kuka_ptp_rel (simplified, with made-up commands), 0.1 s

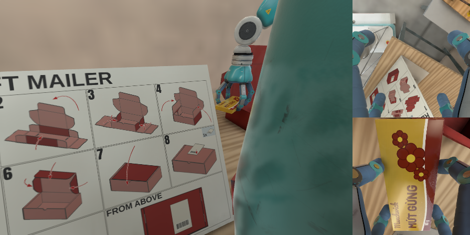R joints 42 128 -84 126 -79 44 61, 196 -562 904, 1 0 -100, -57 82 -1, 80, tips 0 -47 123, 45 0 123, 0 46 123, -46 0 123. L joints 110 71 -84 111 -63 90 106, 404 235 1128, 2 -1 -100, 71 71 0, 113, tips 0 63 123, 63 0 123, 0 -63 123, -64 0 123. Torso joints 445. Base. Head -57 27. Camera 126 -77 1068, 48 -75 -45, -84 -54 0

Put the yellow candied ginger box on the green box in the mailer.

R: PTP_REL {A1 0.39, A2 0.80, A3 -3.20, A4 -3.02, A5 3.34, A6 -1.18, A7 -3.44}
R: GRIP(64.7)
L: PTP_REL {A1 -0.10, A2 0.01, A3 -0.04, A4 0.07, A5 -0.08, A6 -0.10, A7 0.01}
L: GRIP(113.1)
SET_torso({t1 0.8})
